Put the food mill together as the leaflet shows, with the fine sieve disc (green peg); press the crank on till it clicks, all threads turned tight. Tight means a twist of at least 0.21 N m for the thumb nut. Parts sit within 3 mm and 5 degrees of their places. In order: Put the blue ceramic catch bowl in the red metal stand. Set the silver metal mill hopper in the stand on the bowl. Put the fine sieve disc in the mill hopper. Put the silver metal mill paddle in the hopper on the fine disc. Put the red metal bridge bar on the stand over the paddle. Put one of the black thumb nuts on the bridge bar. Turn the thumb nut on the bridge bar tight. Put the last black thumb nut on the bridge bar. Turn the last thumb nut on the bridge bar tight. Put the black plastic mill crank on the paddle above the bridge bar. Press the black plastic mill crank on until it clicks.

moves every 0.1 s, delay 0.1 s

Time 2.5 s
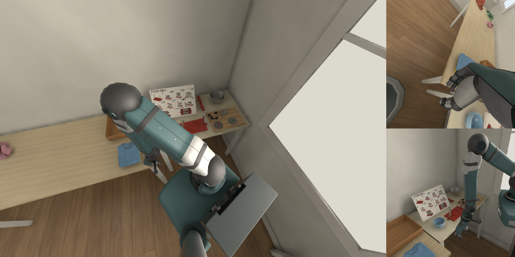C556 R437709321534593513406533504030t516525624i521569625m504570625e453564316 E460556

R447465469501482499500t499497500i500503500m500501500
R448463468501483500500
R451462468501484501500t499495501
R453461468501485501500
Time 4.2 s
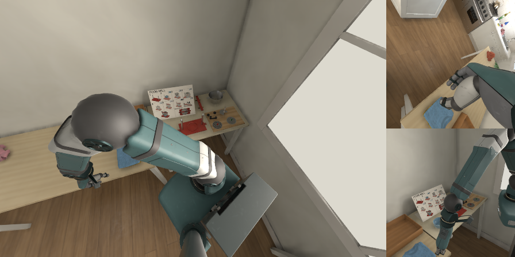C556 R388668291520592534417534456033t515523624i521571625m504571625e463548288 E460556

B499500449
B499500439
R500500501500501500500 B499500432
B499500427
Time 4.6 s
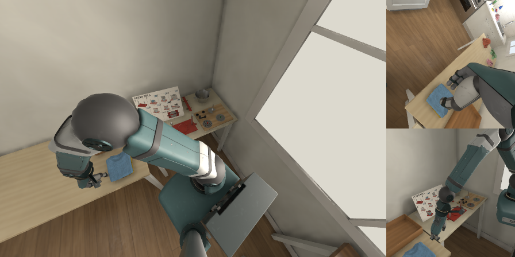C556 R388668291520592534417534456033t515523624i521571625m504571625e462548287 E460556

R501500501 B498500425
B498500424
B498500427
B499500432
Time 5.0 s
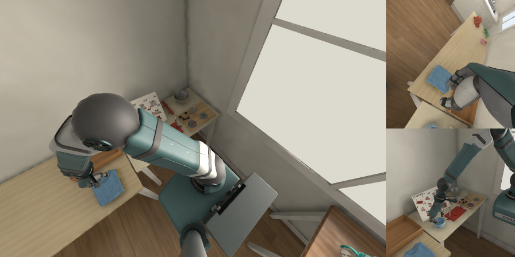C556 R388668292520592534417534456033t515523624i521571625m504571625e462548287 E460556

B499500439
B499500448
B499500460
R500500499 B499500472
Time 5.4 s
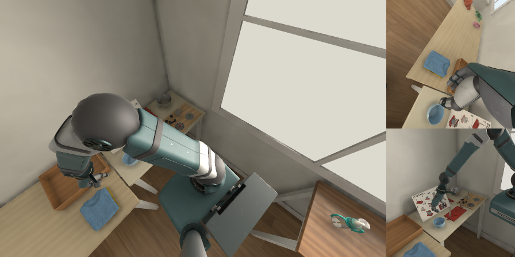C556 R388668291520592534417534456033t515523624i521571625m504571625e463548287 E460556

R500500499 B500500485
R500500499500499500500 B503500495
B513500499
R499500501500500500500 B528500499
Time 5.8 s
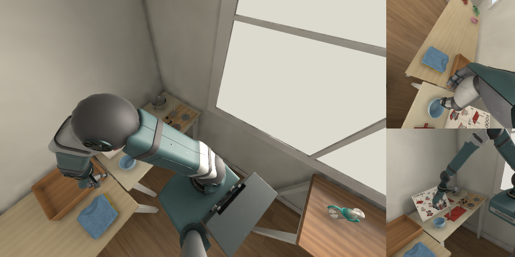C556 R388668291520592534417534456033t515523624i521571625m504571625e463548288 E460556

R498501503 B542500497
B551500495
B557500494
B560500494
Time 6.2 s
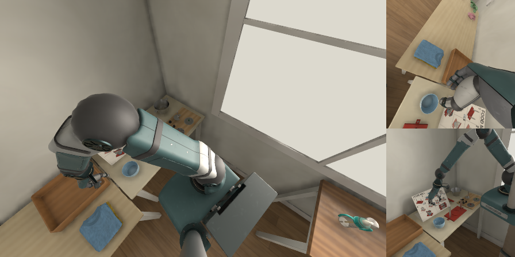C556 R388669291520592534417534456033t515523624i521571625m504571625e465548285 E460556

B559500493
B553500493
B544500495
B532500497
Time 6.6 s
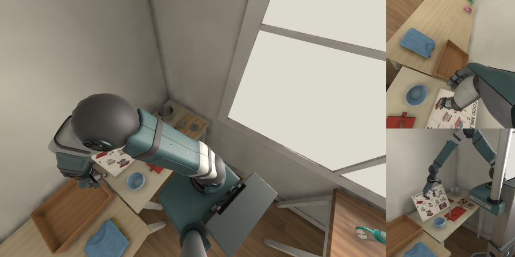C556 R388669291520592534417534456033t515523624i521571625m504571625e465548285 E460556

B519500498
hold
hold
hold
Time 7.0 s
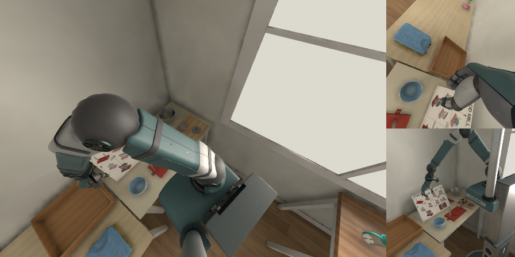C556 R388669291520592534417534456033t515523624i521571625m504571625e463548288 E460556

hold
hold
hold
hold
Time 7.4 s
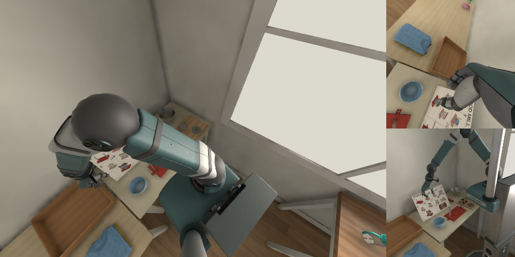C556 R388669291520592534417534456033t515523624i521571625m504571625e463548288 E460556

hold
R500502500
R500508501e500507500
R500513500e501514500
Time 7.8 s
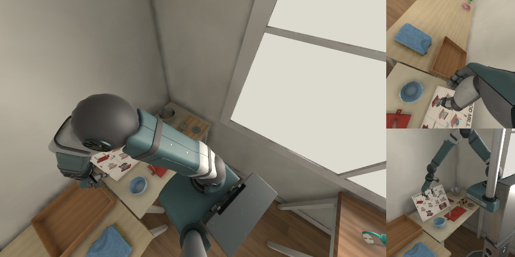C556 R388669291520592534417534456033t515523624i521571625m504571625e462548288 E460556

R500518500e501519500
R500522500e499521500
R500525500e497523500
R500525500e498522500
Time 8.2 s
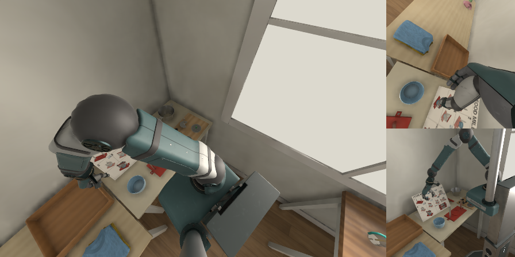C556 R388670291520592534417534456033t515523624i521571625m504571625e462547288 E460556

R500522500e499521500
R501520500e500520500
R500519500e501519500
R500520500e500520500
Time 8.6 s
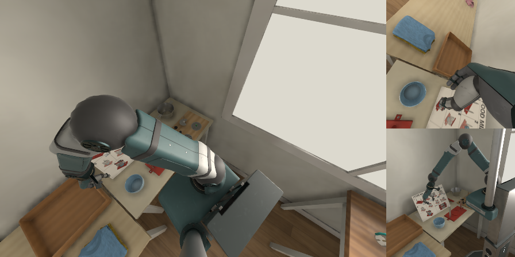C556 R388670291520592534417534456033t515523624i521571625m504571625e462548288 E460556

R500519500e501520500
R500519500e501520500
R500520500e500521500
R500521501e500521500
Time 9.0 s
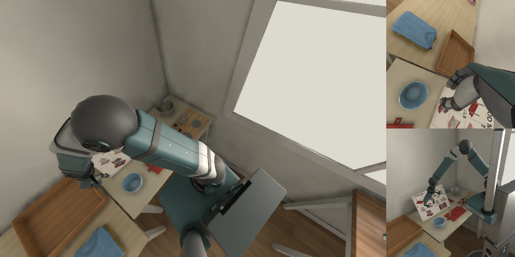C556 R388670291520592534417534456033t515523624i521571625m504571625e462548288 E460556

R500521501e500521500
R501519500e501520500
R501519500e501520500
R500521500e500521500
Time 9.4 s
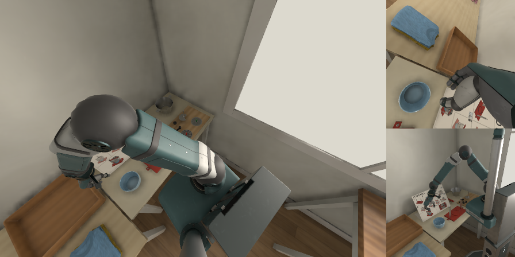C556 R388670291520592534417534456033t515523624i521571625m504571625e462548288 E460556

R500521500e500521500
R500520500e501520500
R500516500e502519500
R500511500e503515500
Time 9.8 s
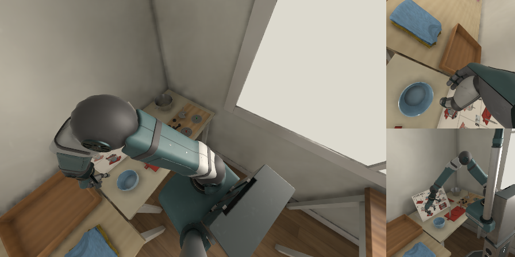C556 R388670291520592534417534456033t515523624i521571625m504571625e462547288 E460556

R500505500e502508500
hold
hold
hold
hold
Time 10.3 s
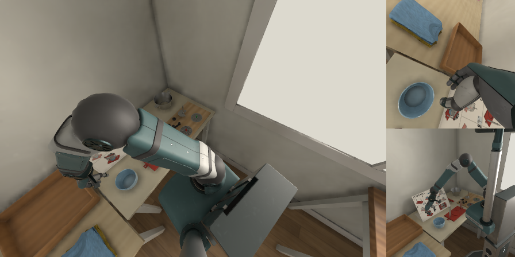C556 R388668291520592534417534456033t515523624i521571625m504571625e463548288 E460556

hold
E512500
E537500
E571500
E601500
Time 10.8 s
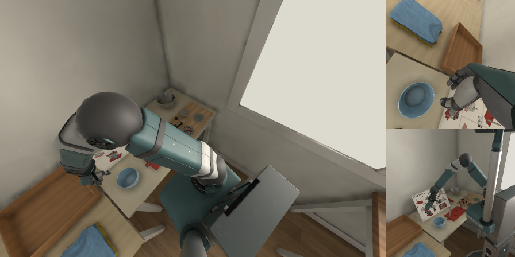C556 R391668297521592533415534460033t515523624i521571625m504571625e465548290 E463556

E617500
E616500
E597500
E564500
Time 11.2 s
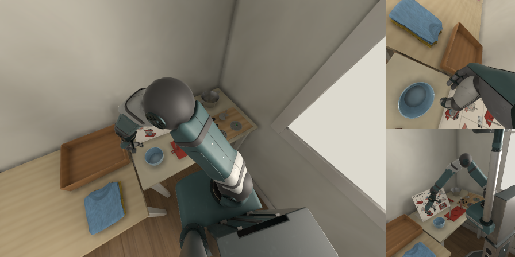C556 R428668338534592520406534501033t515523624i521571625m504571625e492548299 E489556

hold
hold
hold
hold
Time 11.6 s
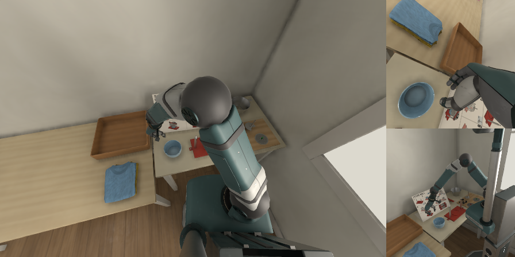C556 R452668351537592513409534522033t515523624i521571625m504571625e506548299 E501556

hold
hold
R500516499
R499534499
R497547500
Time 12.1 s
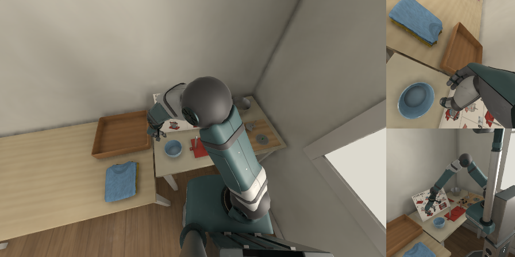C556 R452671352537592512409534522033t515523624i521571625m504571625e505549301 E502556

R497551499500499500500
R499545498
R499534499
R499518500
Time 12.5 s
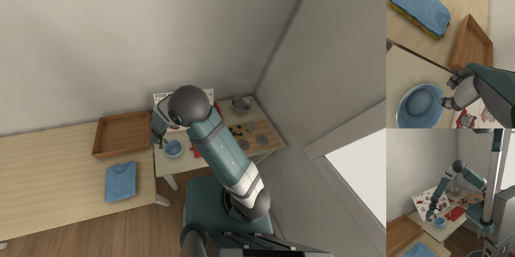C556 R452691351538592512409535521033t515523624i521571625m504571625e497560308 E502556

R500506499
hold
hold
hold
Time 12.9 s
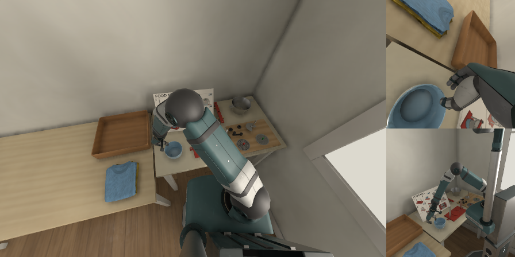C556 R451696351537592513409534521033t515523624i521571625m504571625e494563310 E502556

R500490501497510502500
R500482501495518504500
R502485495497510502500
R503495489500497499500
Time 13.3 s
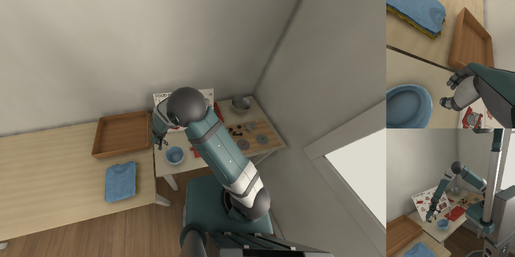C556 R451692351536593504411533532033t515523624i521571625m504571625e496561309 E502556

R502508489503488498500
R501518492504485498500
R500514496503490498500
hold
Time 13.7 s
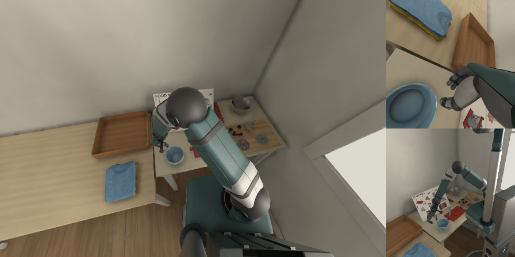C556 R452694347537592512409534522033t515523624i521571625m504571625e495561308 E502556

R500500500
R501500500500500500500
R501499498
R503493489499497499500
